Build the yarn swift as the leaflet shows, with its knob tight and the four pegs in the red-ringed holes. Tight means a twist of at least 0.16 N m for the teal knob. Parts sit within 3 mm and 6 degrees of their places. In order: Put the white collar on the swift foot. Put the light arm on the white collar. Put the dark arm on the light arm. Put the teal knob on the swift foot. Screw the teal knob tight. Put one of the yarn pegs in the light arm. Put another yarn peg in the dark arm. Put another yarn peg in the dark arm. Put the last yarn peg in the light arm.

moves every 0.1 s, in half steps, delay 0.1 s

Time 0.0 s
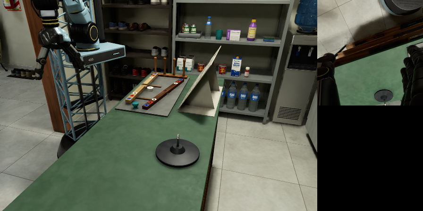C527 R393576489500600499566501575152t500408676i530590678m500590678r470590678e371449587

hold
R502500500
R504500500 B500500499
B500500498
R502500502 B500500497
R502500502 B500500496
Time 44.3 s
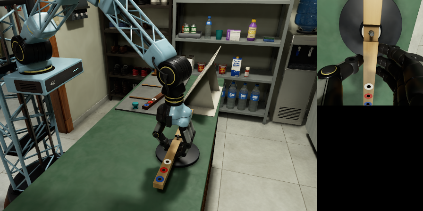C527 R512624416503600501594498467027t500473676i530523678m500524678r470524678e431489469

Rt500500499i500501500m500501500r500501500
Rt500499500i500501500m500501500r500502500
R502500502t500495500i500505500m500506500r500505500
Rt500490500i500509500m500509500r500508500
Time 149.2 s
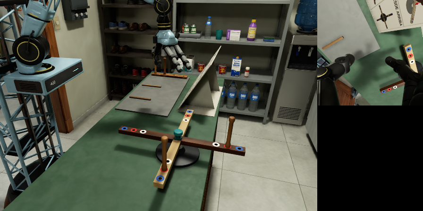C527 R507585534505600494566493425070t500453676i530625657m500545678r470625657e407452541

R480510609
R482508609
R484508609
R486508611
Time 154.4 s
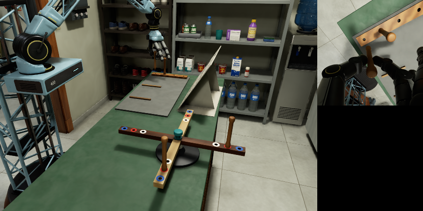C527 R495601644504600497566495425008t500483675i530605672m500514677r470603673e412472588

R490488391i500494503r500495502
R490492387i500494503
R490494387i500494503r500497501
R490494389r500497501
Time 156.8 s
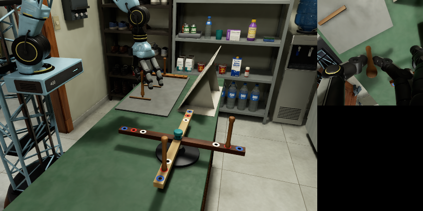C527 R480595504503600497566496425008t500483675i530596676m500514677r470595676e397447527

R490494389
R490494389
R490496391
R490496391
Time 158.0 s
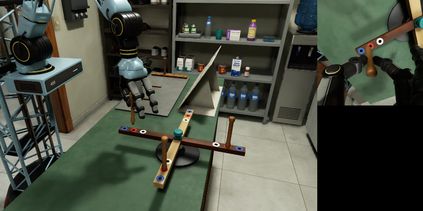C527 R474596445502600496566496425008t500483675i530596676m500514677r470595676e406453507

R500504498
R500502500
hold
hold
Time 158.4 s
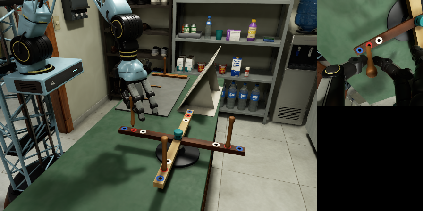C527 R474597444502600496566495425008t500483675i530596676m500514677r470595676e406453507

R500502500498500500500
R502506500496500500500
R502508502496500500500
R502510502494500498500
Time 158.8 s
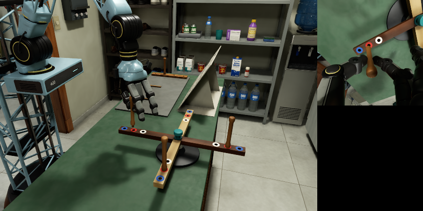C527 R474598444502600494566494425008t500483675i530596676m500514677r470595676e407454507

R500510502
R500508502498500500500
R500508500
R500508500
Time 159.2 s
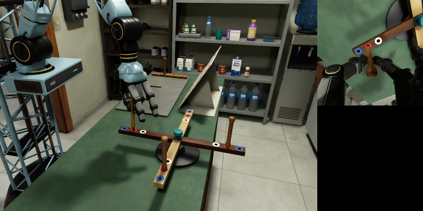C527 R475600445503600492566492425008t500483675i530596676m500514677r470595676e408454508

R500508500
R500508500
R500510500
R500508502
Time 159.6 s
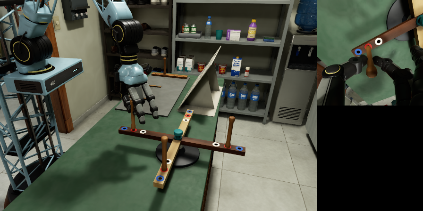C527 R475602445503600492566492425008t500483675i530596676m500514677r470595676e409455507

R500506502
hold
hold
R500500500
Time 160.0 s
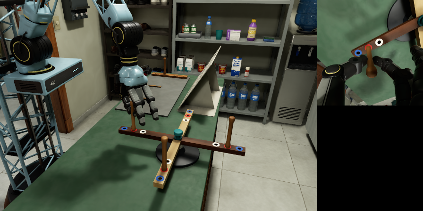C527 R475603445503600492566492425008t500483675i530596676m500514677r470595676e410455507

hold
Rt500506498m500490497
R500504500t500499500m500499500
R500504502m500501500
hold
Rt500500499m500500499
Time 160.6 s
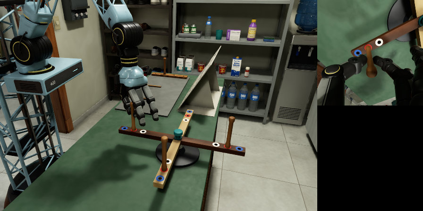C527 R475603445503600492566492425012t500481675i530596676m500516678r470595676e410455507

R500500500t500499500m500501500
Rt500495500i500502499m500505500r500502499
Rt500489500i500515492m500510500r500514492
Rt500488500i500522487m500512500r500520489
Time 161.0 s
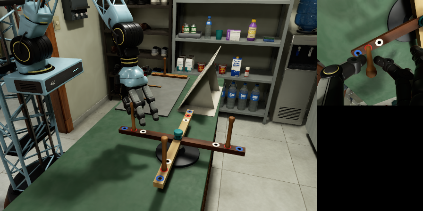C527 R475603445503600492566492425021t500477675i530600674m500521677r470599674e410455507

R500498500t500487501i500520487m500512501r500518489
R500492500t500488501i500511491m500512501r500513491
R500482500t500488500i500508493m500512500r500510492
R502462506t500488500i500506495m500512500r500508494
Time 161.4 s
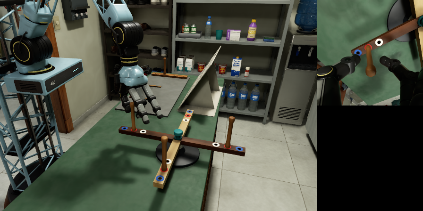C527 R475602445503600492566492425051t500462676i530620661m500536678r470620661e409454508

R503446514t500490500m500509500
R506438536
R509440559m500503500
R514456581
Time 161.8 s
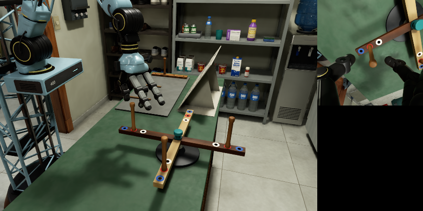C527 R476589453503600492566491425068t500453676i530624657m500545678r470624657e401449514

R517474595
R519490605
R518500607i500500499
R520504607502500500500
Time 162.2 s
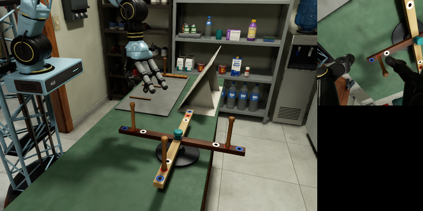C527 R480586474503600491566491425069t500453676i530624658m500545678r470624657e396447522

R520506607i500502498
R518506609
R518506609
R518506607
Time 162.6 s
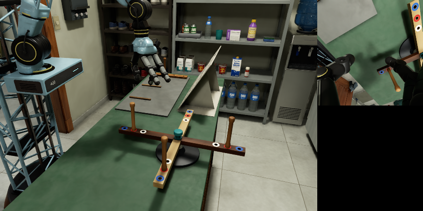C527 R485588501503600492566492425069t500453676i530623659m500545678r470624657e396446529

R518506607
R518504607
R520504607502500500500
R520506607
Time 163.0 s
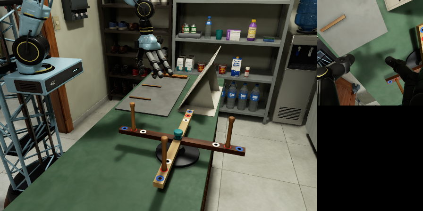C527 R489588521503600492566492425069t500453676i530623658m500545678r470624657e397447536

R518506607
R518504607
R520504607
R520506607504500500500
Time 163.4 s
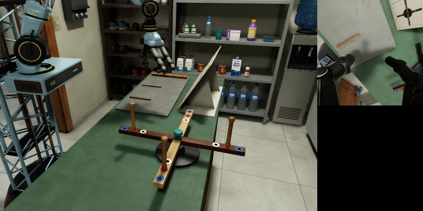C527 R493590544503600493566492425069t500453676i530623658m500545678r470624657e400449544

R520506607
R518506607
R518506607
R518506607
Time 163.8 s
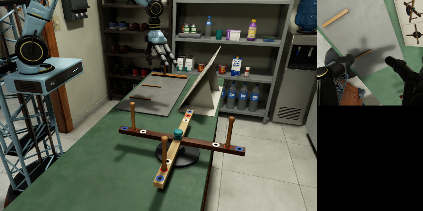C527 R498591568503600494566494425069t500453676i530623658m500545678r470624657e405453552

R520506607
R518506607
R518506607
R520504607
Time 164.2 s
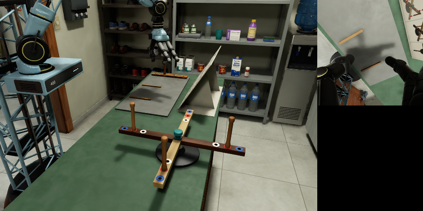C527 R503592594503600494566494425069t500453676i530623658m500545678r470624657e410458563

R520504607
R520506607502498498500
R518506607
R518506607
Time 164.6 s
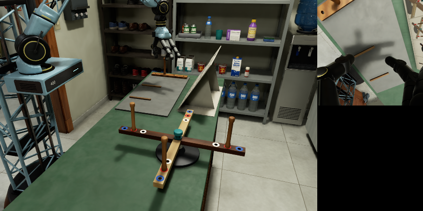C527 R507593614503600494566494425069t500453676i530623658m500545678r470624657e415466574

R518506607502500500500
R520508607
R519508605
R517512597502500498500
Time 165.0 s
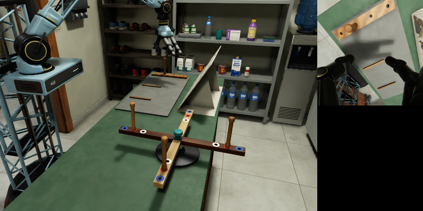C527 R511595640503600495566494425069t500453676i530623658m500545678r470624657e420476585

R514514583
R511516559
R508516536
R503512518
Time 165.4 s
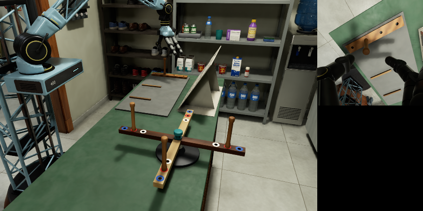C527 R513598651503600495566494425069t500453676i530623658m500545678r470624657e423485593

R500506506
hold
R500500498502500500500
hold
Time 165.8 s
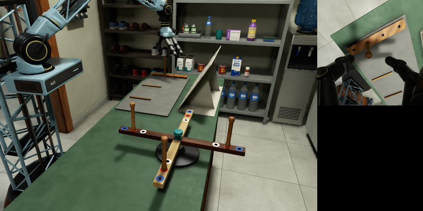C527 R513599652503600496566495425069t500453676i530623658m500545678r470624657e424485593

hold
R498506500t500502500i500502498m500498500
R498518498t500505500m500495500
R498538498t500509500m500491500
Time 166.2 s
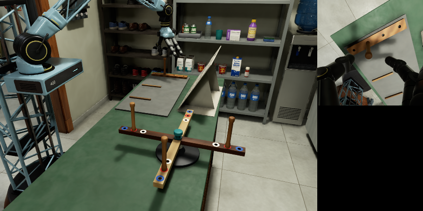C527 R513601652503600496566495425066t500454676i530623659m500544678r470624657e424486593

R496552496t500511500i500502498m500489500
R496560498t500512500m500489500
R498556498t500512500m500489500
R500542498t500512500m500489500
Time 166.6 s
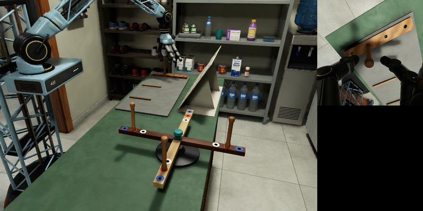C527 R513614651503600496566495425037t500469676i530622660m500529678r470624657e426490595

R500526498t500512500m500489500
R500510500t500512500m500488500
R498502500t500502499m500498499
Rt500505498i500502498m500492497r500499501
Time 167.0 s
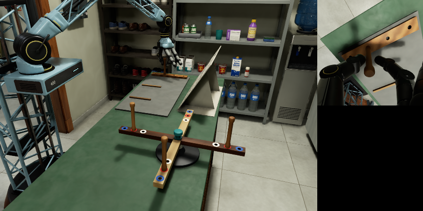C527 R513616651503600496566495425016t500479676i530622660m500519678r470624657e427491596

Rt500502500i500503497m500498500r500500499
Rt500504501m500497501
Rt500503501m500498501
Rt500501499m500498499
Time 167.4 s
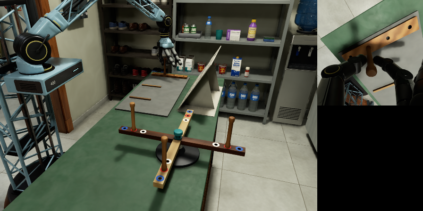C527 R513616651503600496566495425012t500481676i530621660m500516678r470620661e427491596

Rt500506497i500501499m500490495r500502498
Rt500510495i500496503m500483492r500498502
R500492500t500511495i500493505m500482492r500495504
R500480498t500512495i500493505m500482492r500494505
